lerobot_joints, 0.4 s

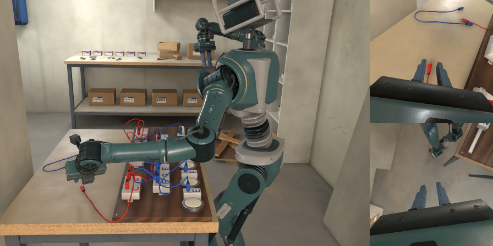R joints 142 69 -122 104 -55 111 63, 343 -347 1157, -25 12 -96, 44 90 0, 26. L joints 146 117 -140 75 -67 71 -76, 363 593 911, 60 -42 -68, -58 -81 0, 26. Torso joints 415. Base. Camera -364 1332 1432, 42 -85 -31, -89 -45 3
{"right_j1.pos": 141.7, "right_j2.pos": 68.5, "right_j3.pos": -121.8, "right_j4.pos": 103.5, "right_j5.pos": -54.7, "right_j6.pos": 110.7, "right_j7.pos": 62.6, "right_grip.pos": 24, "left_j1.pos": 146.0, "left_j2.pos": 116.7, "left_j3.pos": -140.0, "left_j4.pos": 75.0, "left_j5.pos": -66.6, "left_j6.pos": 70.6, "left_j7.pos": -75.6, "left_grip.pos": 24, "t1.pos": 414.8, "forward.pos": 0.0, "left.pos": 0.0, "turn_left.pos": 0.0}

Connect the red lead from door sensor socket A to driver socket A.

{"right_j1.pos": 141.7, "right_j2.pos": 68.6, "right_j3.pos": -121.9, "right_j4.pos": 103.6, "right_j5.pos": -54.7, "right_j6.pos": 110.6, "right_j7.pos": 62.6, "right_grip.pos": 24, "left_j1.pos": 150.0, "left_j2.pos": 118.2, "left_j3.pos": -146.0, "left_j4.pos": 71.9, "left_j5.pos": -66.9, "left_j6.pos": 68.8, "left_j7.pos": -79.3, "left_grip.pos": 24, "t1.pos": 415.4, "forward.pos": 0.0, "left.pos": 0.0, "turn_left.pos": 0.0}
